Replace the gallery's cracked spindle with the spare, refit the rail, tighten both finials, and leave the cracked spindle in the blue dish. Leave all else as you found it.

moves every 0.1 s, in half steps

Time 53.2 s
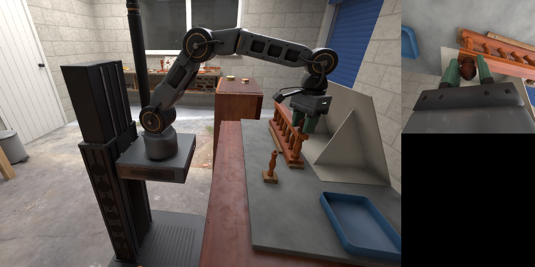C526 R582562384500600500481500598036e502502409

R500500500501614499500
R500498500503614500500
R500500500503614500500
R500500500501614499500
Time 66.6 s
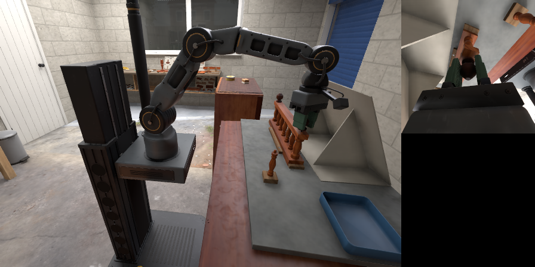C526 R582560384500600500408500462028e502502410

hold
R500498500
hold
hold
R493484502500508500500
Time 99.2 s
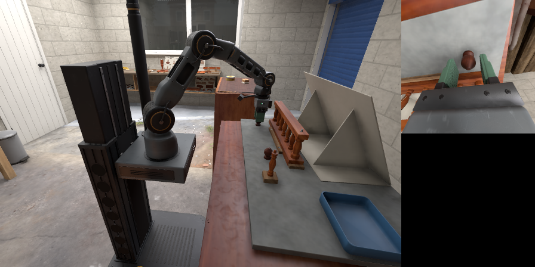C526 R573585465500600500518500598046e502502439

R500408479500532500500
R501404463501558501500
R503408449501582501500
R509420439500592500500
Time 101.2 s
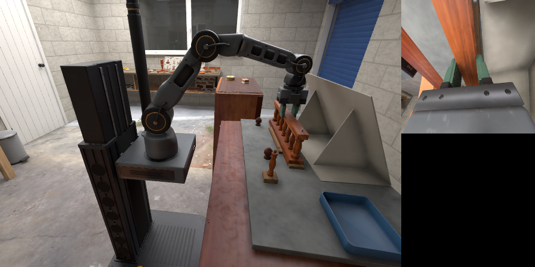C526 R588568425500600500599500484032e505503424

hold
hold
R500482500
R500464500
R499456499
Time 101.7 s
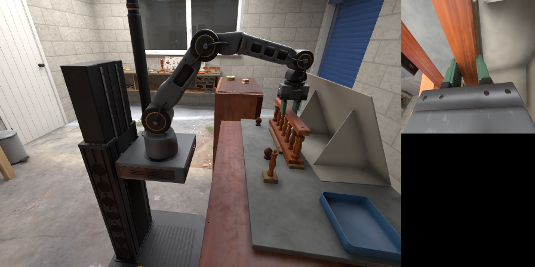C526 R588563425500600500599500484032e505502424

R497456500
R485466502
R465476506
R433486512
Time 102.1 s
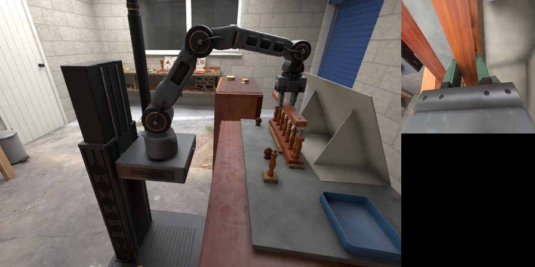C526 R583557426500600500599500484032e500499424

R407494517
R399504517
R406514515
R423530511
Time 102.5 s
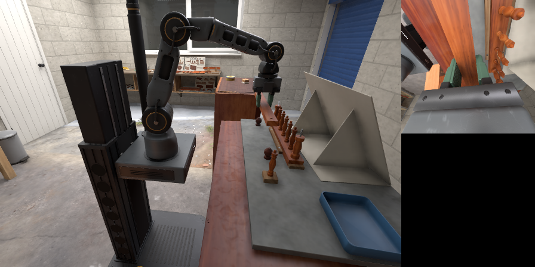C526 R562559430501600500599499484032e481491425

R440548510
R462570506
R479586503
R490598502
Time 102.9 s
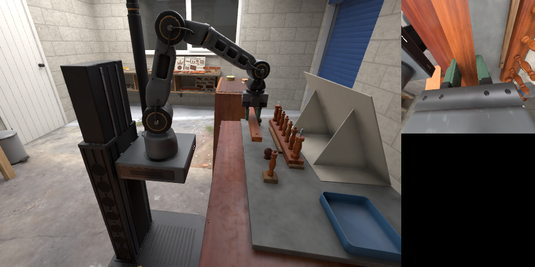C526 R554576431500600500599500484032e477490425

R497600500
R500582500
R500560500
R500536500
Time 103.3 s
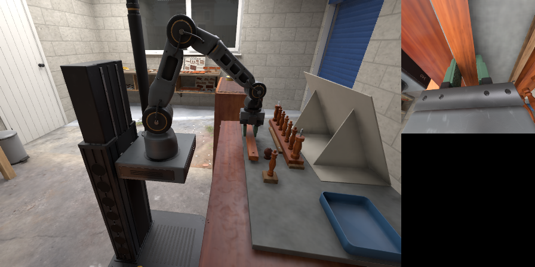C526 R554593431500600500599500484032e485492425

R500518500
R500506500
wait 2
R500502500500500500518
hold
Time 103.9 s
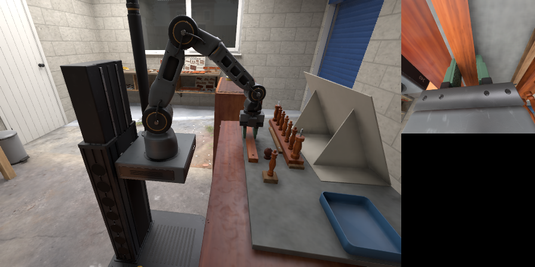C526 R554594431500600500599500484032e487493426

hold
hold
hold
hold
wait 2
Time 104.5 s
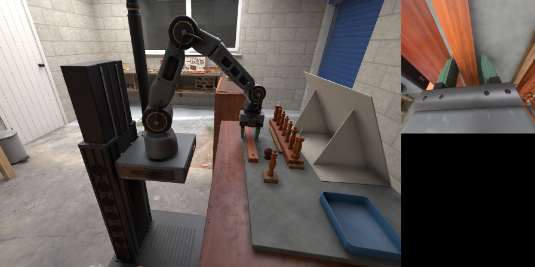C526 R554594431500600500599500484050e487493426

R500476500
R500452500
R499432499504506498500
R500424497508516494500
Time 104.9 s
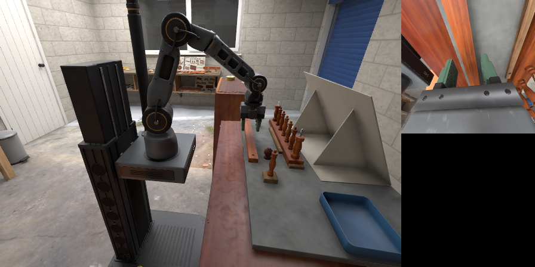C526 R554583431501600502598499480050e481491425

R498436493518530489500
R498452490525544484500
R498466487531556480500
R498474485537564477500
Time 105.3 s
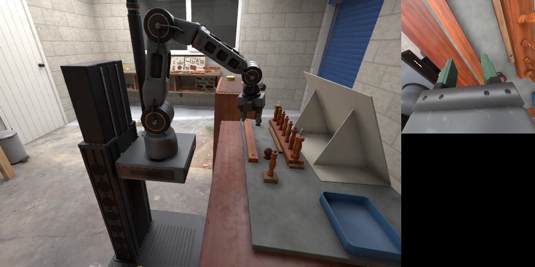C526 R553573429519596519584494445050e470488423

R506480481537566474500
R520484475534564471497
R539492468528560469500
R554498460524556467493
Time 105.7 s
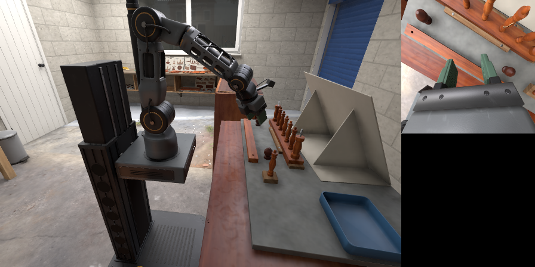C526 R560570423550583524547497412050e461488423

R561504458517548469500
R562508461511538472500
R559508464509532475500
R552508469506528478500
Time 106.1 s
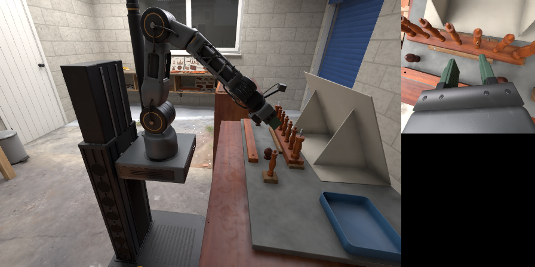C526 R573572414572569513519500402043e468488421

R541508475503522484500
R526504483502514489500
R516502491501508493497
hold
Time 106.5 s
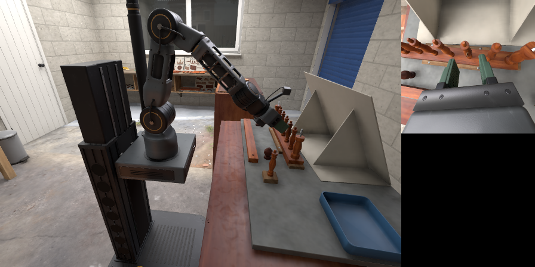C526 R578573410577563507508500400042e474489420

R503500500
hold
hold
R500500500500502500500
hold
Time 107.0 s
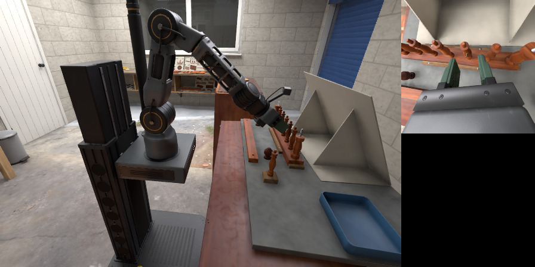C526 R578573410577563506508500400040e474489420

hold
R519512503500498500495
R539524505501498499490
R544530505
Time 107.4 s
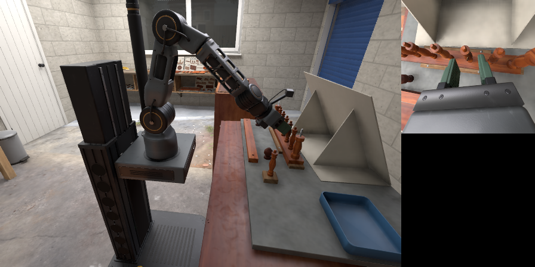C526 R582575411578563507509500400040e479490419

R537526504500500500488
R527518503
R516510501
hold
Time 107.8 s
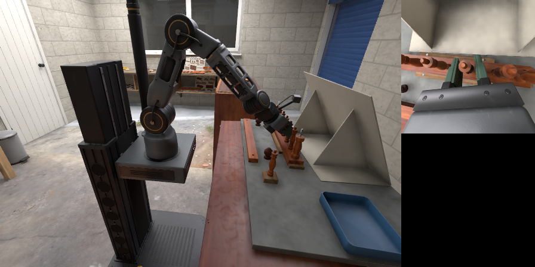C526 R589580412577563507509500400028e487493419

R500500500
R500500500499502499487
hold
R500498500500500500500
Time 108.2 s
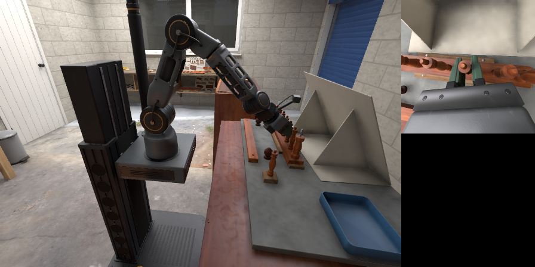C526 R589580412578562506508500400016e487493419

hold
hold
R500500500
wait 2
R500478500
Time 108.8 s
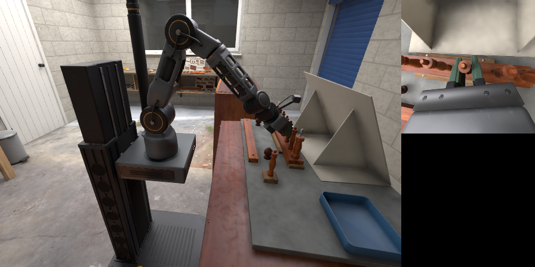C526 R589580412578563506508500400016e487493419

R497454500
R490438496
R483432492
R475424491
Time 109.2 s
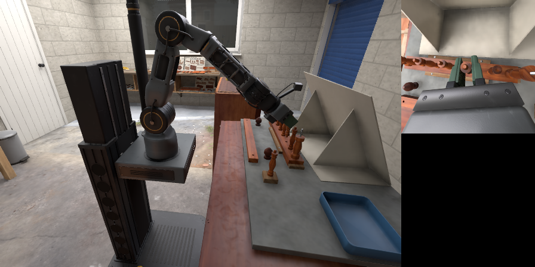C526 R587567411578563506508500400016e478490420

R471418487
R467424476500498500500
R468436461499496501500
R474454442500492503500
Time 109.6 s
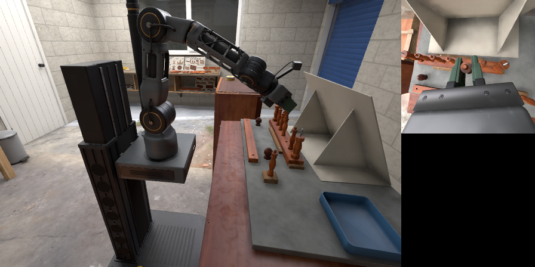C526 R580551406578563507510499400016e465488422

R480476423500490503500
R486496407499488504500
R489506399497486506500
R487512395499486504500
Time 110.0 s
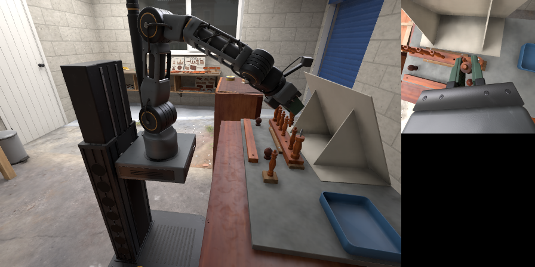C526 R576548386574565514519500402016e469488418

R487514395499486504500
R488512393497486506500
R488512393497486506500
R487512395499486504500
